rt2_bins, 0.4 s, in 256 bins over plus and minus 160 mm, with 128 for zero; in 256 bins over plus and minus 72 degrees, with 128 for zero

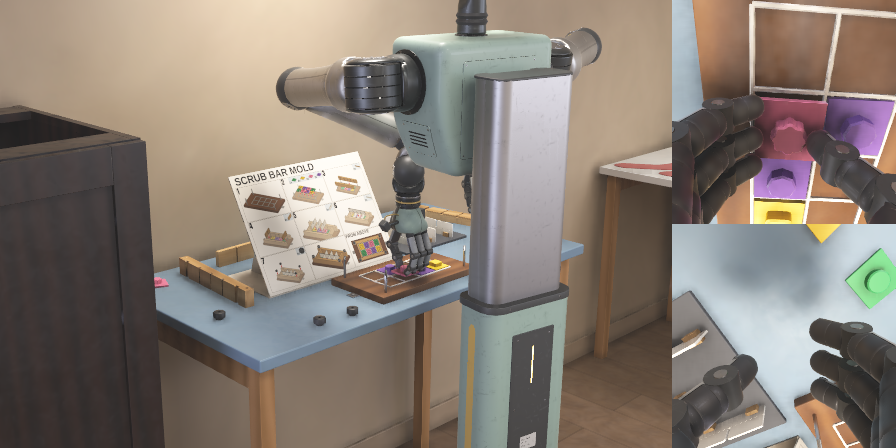R 367 -301 970, 1 0 -100, -97 26 -1, 35, tips 0 -27 145, 23 25 146, 0 25 147, -23 25 146. L 252 6 890, 0 0 -100, 99 16 0, 28, tips 0 24 145, 23 -22 147, 0 -22 147, -23 -22 147. Base. Camera -1496 1323 1638, 81 -52 -28, -54 -84 -1

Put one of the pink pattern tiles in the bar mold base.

0 128 128 128 128 128 128 184 128 128 128 128 128 128 128 128 128 128 128 128 127 127 121 128 128 128 228 128 128 128 128 128 128 128 128 128 128 128 128 128 128 128
